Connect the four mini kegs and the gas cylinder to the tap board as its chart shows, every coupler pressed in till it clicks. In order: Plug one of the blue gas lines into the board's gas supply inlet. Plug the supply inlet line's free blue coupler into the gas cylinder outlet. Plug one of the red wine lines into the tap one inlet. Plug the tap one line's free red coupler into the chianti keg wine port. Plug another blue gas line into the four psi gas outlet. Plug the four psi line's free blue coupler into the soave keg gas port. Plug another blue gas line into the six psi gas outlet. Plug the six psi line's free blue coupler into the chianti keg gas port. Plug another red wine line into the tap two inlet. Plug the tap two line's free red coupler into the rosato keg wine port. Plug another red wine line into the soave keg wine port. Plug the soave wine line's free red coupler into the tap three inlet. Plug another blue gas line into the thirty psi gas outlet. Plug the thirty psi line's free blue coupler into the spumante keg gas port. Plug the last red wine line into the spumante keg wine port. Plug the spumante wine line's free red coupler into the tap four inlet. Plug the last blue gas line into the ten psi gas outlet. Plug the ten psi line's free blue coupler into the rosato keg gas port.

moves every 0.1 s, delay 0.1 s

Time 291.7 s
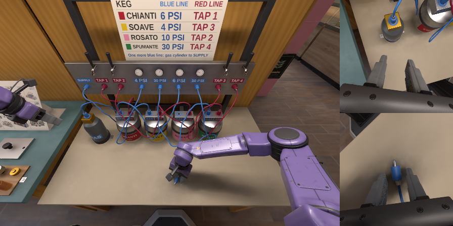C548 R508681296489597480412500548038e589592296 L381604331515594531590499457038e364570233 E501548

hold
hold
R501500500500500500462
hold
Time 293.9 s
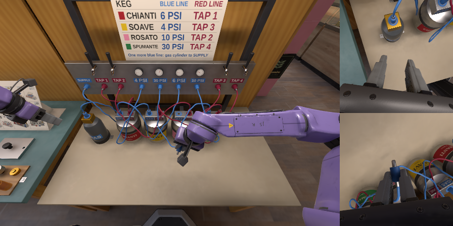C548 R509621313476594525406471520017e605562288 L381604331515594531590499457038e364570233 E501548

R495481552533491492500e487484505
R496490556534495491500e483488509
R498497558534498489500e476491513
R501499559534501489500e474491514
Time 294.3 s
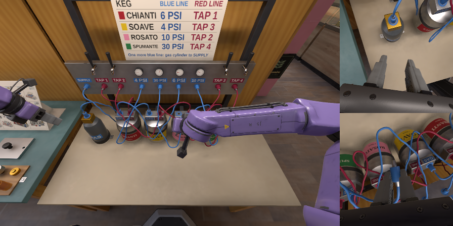C548 R507614332480579558403477499017e601555289 L381604331515594531590499457038e364570233 E501548

R504501558534503489500e469493515
R507501556533505489500e467497516
R508503550530506490500e467501516
R509505544525506492500e469505514
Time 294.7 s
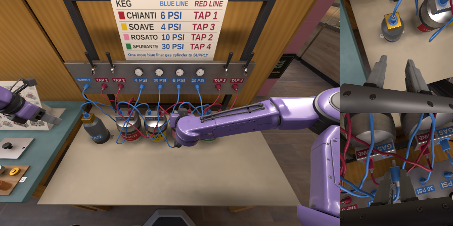C548 R509615355494547588400494497017e587553296 L381604331515594531590499457038e364570233 E501548

R508509534518505494500e475509512
R506511525511503496500e482511509
R503508514506502498500e491506505
R502505506
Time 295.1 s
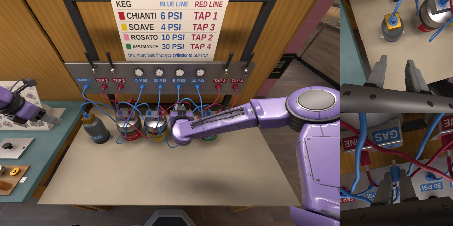C548 R511618365501531595400500501017e580556299 L381604331515594531590499457038e364570232 E501548

hold
hold
hold
hold
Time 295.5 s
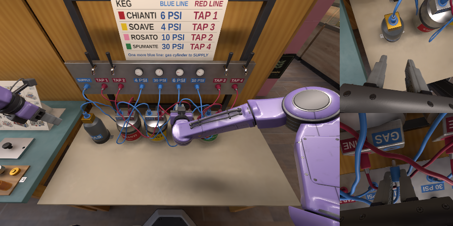C548 R511618365501531595400500501017e580556299 L381604331515594531590499457038e364570233 E501548

hold
R501501501
hold
hold
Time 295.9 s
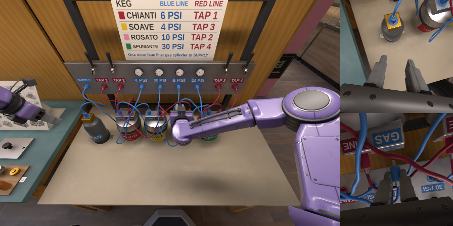C548 R511618365501531595400500501017e580556299 L381604331515594531590499457038e364570233 E501548

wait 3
R500505500499500500500
R499509499499499500500
R499511499
R499510500
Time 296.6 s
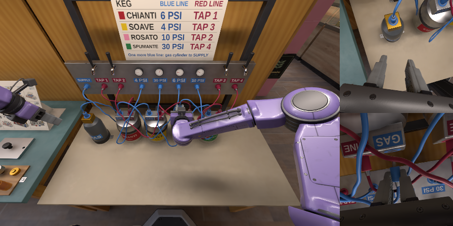C548 R511620365501532595400500501017e580557300 L381604331515594531590499457038e364570233 E501548

R499508500
R500506500
R500506500
R500505500
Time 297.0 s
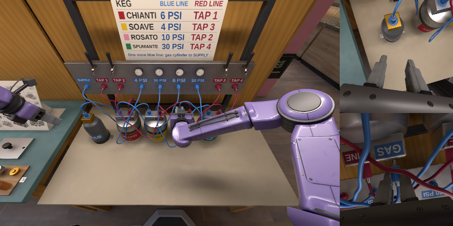C548 R511623365500532595400500501017e579558300 L381604331515594531590499457038e364570233 E501548

R500504500
hold
hold
hold
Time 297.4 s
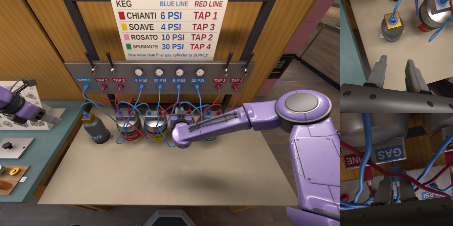C548 R511624365500531595400500500017e579559301 L381604331515594531590499457038e364570233 E501548

R501503501499500500500
R501506500
R501508500498500499500
R501509500
R501508500
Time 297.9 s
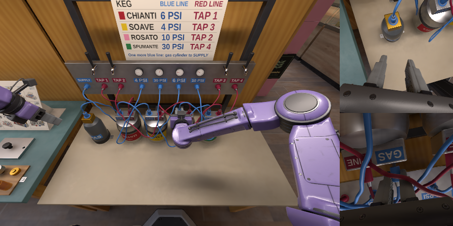C548 R511625365500532595400500500017e578559301 L381604331515594531590499457038e364570233 E501548

R502510500497500500500
R502511500
R502513500496500499500
hold
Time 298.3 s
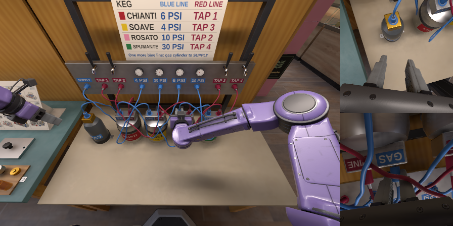C548 R511626366500532595400500500017e578560301 L381604331515594531590499457038e364570233 E501548

hold
R502504500498500500500
R501500500500500500500
R501499500
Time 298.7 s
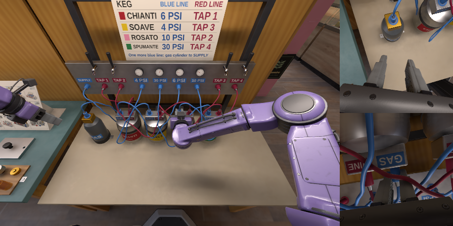C548 R511627366500532595400500500017e578560301 L381604331515594531590499457038e365570233 E501548

R501499500500501500500
hold
hold
hold
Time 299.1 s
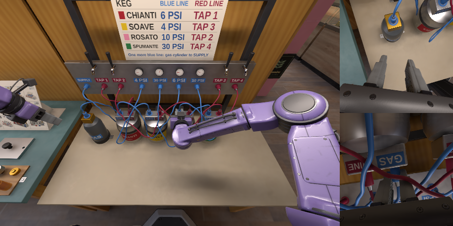C548 R511626365500532595400500500017e578559301 L381604331515594531590499457038e365570233 E501548

R501499500500500500521
hold
hold
hold
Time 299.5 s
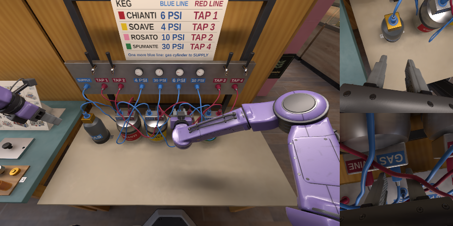C548 R511626365500532595400500500038e578559301 L381604331515594531590499457038e364570233 E501548

R500500495
R500499488e500500500
R502498476499501501500e505495498
R507498465495503504500e509494496
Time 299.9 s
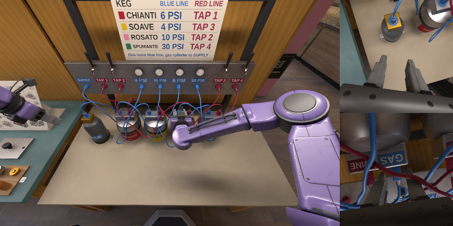C548 R511626363500532595400500500038e578559300 L381604331515594531590499457038e364570232 E501548

R515500459489507509500e520494492
R523504458483512515500
R529508461478516518500
R533510465475519519500
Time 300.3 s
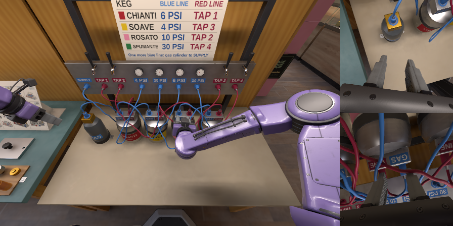C548 R516626350503543590401491508038e585557298 L381604331515594531590499457038e365570233 E501548

R535509468474521519500
R537507470474522518500
R538504472475523517500
R539502474476525516500e538513472
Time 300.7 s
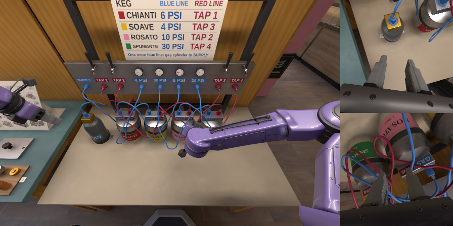C548 R529629337510573567413474541038e604561288 L381604331515594531590499457038e364570233 E501548

R541499476478526515500
R543496478480528515500
R545492480482529514500
R546489482484531513500
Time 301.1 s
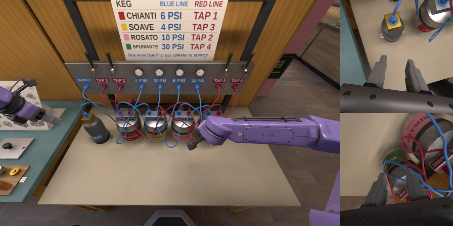C548 R544629328512590542437475573038e617565276 L381604331515594531590499457038e364570233 E501548

R548487485487532512500
R550486488489532512500
R552483491492533511500
R553482494494533511500
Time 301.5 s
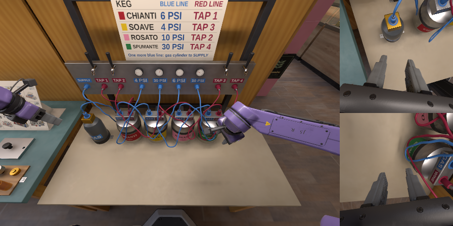C548 R559625323510597524469480593038e624566265 L381604331515594531590499457038e364570233 E501548

R553481497496534510500
R553481500498534510500
R553480503499534510500
R553480505501534511500
